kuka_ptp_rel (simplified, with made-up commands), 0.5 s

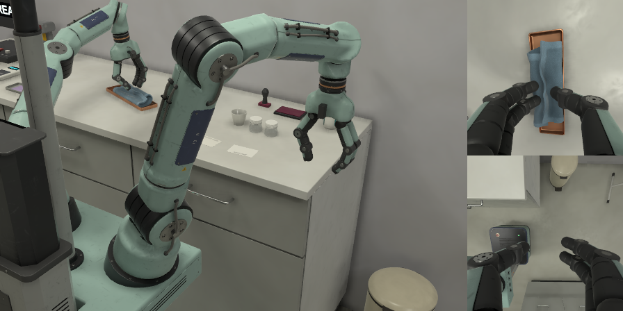R joints 21 -7 0 104 -46 91 49, 385 -475 182, 0 0 -100, -5 -100 0, 58, tips 0 -41 177, 15 39 178, -15 39 178. L joints 28 57 55 34 -97 112 -59, 766 460 69, 14 -6 -99, -93 33 -16, 18, tips 0 21 176, 15 -21 178, -15 -19 178. Torso joints 438. Camera -684 -843 766, 77 44 -46, 51 -86 2

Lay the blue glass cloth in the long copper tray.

R: GRIP(58.0)
L: PTP_REL {A1 0.52, A2 -0.03, A3 0.36, A4 1.11, A5 0.19, A6 -0.95, A7 1.26}
L: GRIP(6.3)
L: SET_thumb({thumb_x 0.0, thumb_y -6.5, thumb_z -2.6})
L: SET_index({index_x 0.0, index_y 6.4, index_z -1.2})
L: SET_middle({middle_x 0.0, middle_y 2.5, middle_z -1.2})
